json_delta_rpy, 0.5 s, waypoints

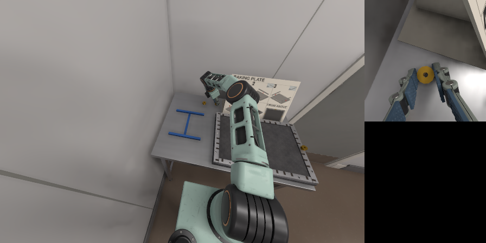R 760 30 37, 26 -40 -88, -83 -56 0, 29. Base. Head 12 52. Camera -6 151 715, 60 13 -79, 21 -98 0

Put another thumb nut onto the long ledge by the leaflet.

{"arm": {"position": {"x": -31.9, "y": 7.2, "z": 77.1}, "rotation": {"roll": 0.1, "pitch": 0.0, "yaw": 0.0}, "grip": 0.00}, "base": {"forward": -0.1, "left": -0.2, "turn_left": 0.0}}
